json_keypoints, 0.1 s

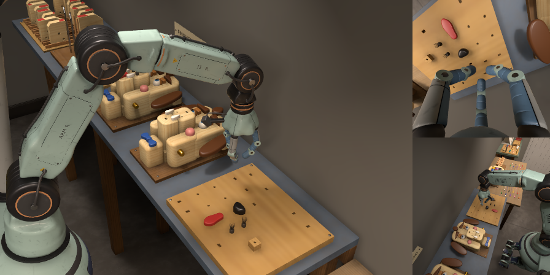R 502 -50 151, 0 1 -100, 76 65 0, 22, tips 0 -20 146, 16 9 146, -16 10 146. Base. Camera -16 -933 957, 35 73 -59, 91 -42 2
{"arm": {"points": [502.7, -51.2, 270.7, 486.4, -63.8, 150.6, 518.5, -36.2, 150.8], "thumb": [0.0, -19.9, 146.4], "index": [16.2, 9.2, 146.4], "middle": [-16.4, 9.6, 146.5]}, "base": [0.0, 0.0, 0.000]}

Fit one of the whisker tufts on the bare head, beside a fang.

{"arm": {"points": [490.0, -98.6, 252.7, 474.0, -114.1, 132.8, 504.0, -82.3, 132.6], "thumb": [0.0, -20.4, 146.7], "index": [17.0, 9.8, 146.7], "middle": [-17.3, 10.4, 146.9]}}
